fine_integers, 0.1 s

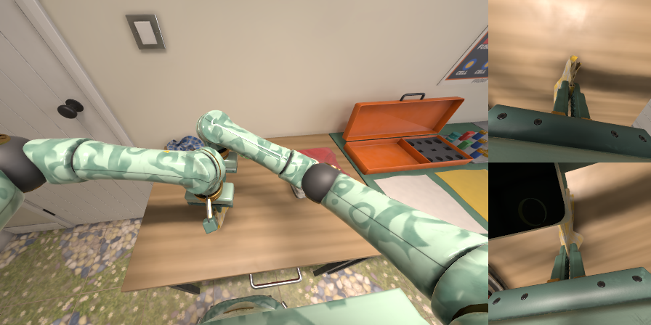R 474 22 899, -10 2 -99, 20 98 0, 4. L 385 39 902, 12 -2 -99, 19 98 0, 6. Base. Head -8 48. Camera 153 -11 1349, 66 -9 -74, -14 -99 0
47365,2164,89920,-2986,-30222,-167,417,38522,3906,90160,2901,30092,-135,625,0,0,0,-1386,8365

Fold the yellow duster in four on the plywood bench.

47260,1167,91029,-5231,-29915,-203,0,38427,4246,91316,5212,29793,-191,530,-1,5,0,-1392,8371
